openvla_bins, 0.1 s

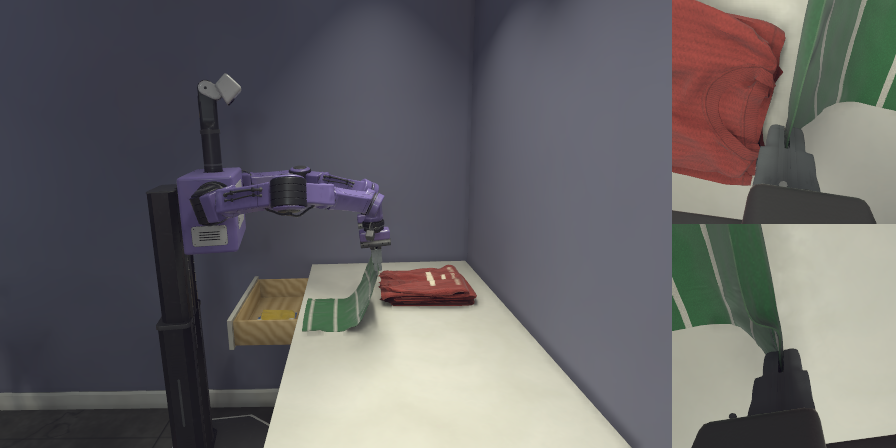R 135 136 1422, 12 96 26, 99 -11 -5, 2. L 140 81 1683, 12 98 15, -99 11 4, 2. Base. Camera 1456, -3 -98 -21

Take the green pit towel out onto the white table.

124 135 129 127 128 129 0 124 134 129 128 128 129 0 128 128 128
